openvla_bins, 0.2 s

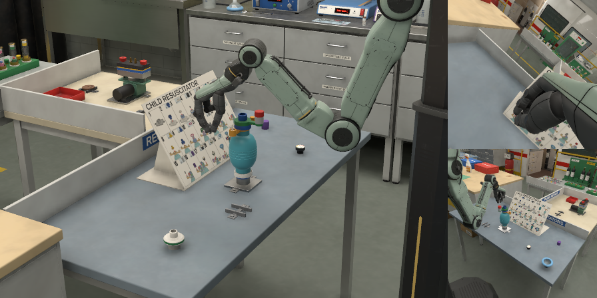R -40 -67 2118, 0 92 38, -94 -13 33, 0, tips 19 46 149, 31 61 149, 8 67 150, -13 51 69. Base. Camera 994, -2 -92 -39

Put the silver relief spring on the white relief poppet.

155 108 131 128 128 128 0 128 128 128 128 128 128 128 128 128 128 128 128 128 128 128
